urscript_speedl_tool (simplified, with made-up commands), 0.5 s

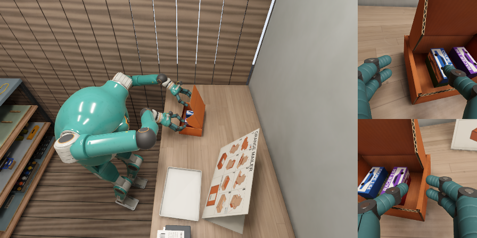R 15 932 774, 88 47 8, 3 11 -99, 26, tips 0 -23 145, 12 21 146, -12 21 146. L 60 936 984, 77 48 -42, -41 -12 -90, 79, tips 0 49 145, 12 -47 147, -12 -48 147. Base. Camera 1030, -1 75 66, 100 1 0

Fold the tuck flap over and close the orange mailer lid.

right: speedl(in_tool([0.110, 0.012, -0.112, -0.25, -0.33, 0.63]), a=5)
right: rq_move(202)
right: set_thumb([0.000, 0.000, 0.000])
right: set_index([0.000, 0.000, 0.000])
right: set_middle([0.000, 0.000, 0.000])
left: speedl(in_tool([0.063, -0.121, -0.061, -0.15, -0.54, -0.24]), a=5)
left: rq_move(93)
left: set_thumb([0.000, 0.000, 0.000])
left: set_index([0.000, 0.000, 0.000])
left: set_middle([0.000, 0.000, 0.000])
set_base([0.000, 0.000, 0.000])
